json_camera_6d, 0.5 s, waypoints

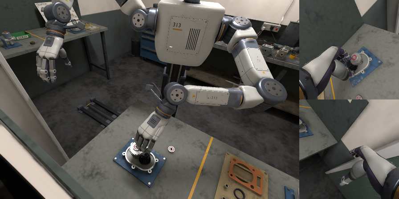R -370 -114 600, -7 75 66, -18 64 -74, 96, tips 15 -12 123, 21 106 124, 4 106 125, -13 107 122, -28 104 102. L -13 162 560, -7 75 66, 70 -43 57, 40, tips 15 -20 124, 22 -75 125, 3 -75 126, -12 -74 122, -28 -76 110. Base. Camera 607, 7 -75 -66
{"right": {"position": [-0.370, -0.114, 0.600], "rotation": [0.982, 0.166, -0.091, -0.178, 0.643, -0.745], "gripper": 0.096, "thumb": [0.015, -0.012, 0.123], "index": [0.021, 0.106, 0.124], "middle": [0.004, 0.106, 0.125], "ring": [-0.013, 0.107, 0.122], "little": [-0.028, 0.104, 0.102]}, "left": {"position": [-0.013, 0.162, 0.560], "rotation": [-0.709, -0.502, 0.496, 0.702, -0.431, 0.567], "gripper": 0.040, "thumb": [0.015, -0.020, 0.124], "index": [0.022, -0.075, 0.125], "middle": [0.003, -0.075, 0.126], "ring": [-0.012, -0.074, 0.122], "little": [-0.028, -0.076, 0.110]}, "base": [0.000, 0.000, 0.000]}

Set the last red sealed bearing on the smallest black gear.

{"right": {"position": [-0.368, -0.115, 0.600], "rotation": [0.982, 0.169, -0.089, -0.178, 0.642, -0.745], "gripper": 0.096, "thumb": [0.015, -0.012, 0.123], "index": [0.021, 0.106, 0.124], "middle": [0.004, 0.106, 0.125], "ring": [-0.013, 0.107, 0.122], "little": [-0.028, 0.104, 0.102]}, "left": {"position": [0.094, 0.188, 0.621], "rotation": [-0.853, -0.384, 0.353, 0.517, -0.541, 0.663], "gripper": 0.041, "thumb": [0.015, -0.018, 0.124], "index": [0.022, -0.075, 0.125], "middle": [0.003, -0.075, 0.125], "ring": [-0.012, -0.075, 0.122], "little": [-0.028, -0.078, 0.109]}, "base": [0.000, 0.000, 0.000]}
